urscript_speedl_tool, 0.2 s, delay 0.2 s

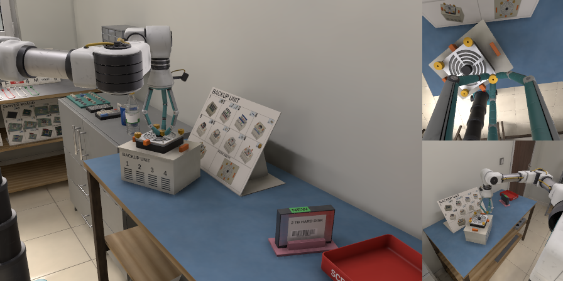R -154 438 1276, 0 100 0, -8 0 -100, 16, tips 0 -14 198, 13 7 199, -12 7 199. Base. Camera 1463, 0 35 94, 100 -1 0

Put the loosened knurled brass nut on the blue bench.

speedl(in_tool([0.005, 0.021, -0.009, 0.00, -0.01, 0.31]), a=5)
rq_move(254)
set_thumb([0.000, 0.000, 0.000])
set_index([0.000, 0.000, 0.000])
set_middle([0.000, 0.000, 0.000])
set_base([0.000, 0.000, 0.00])
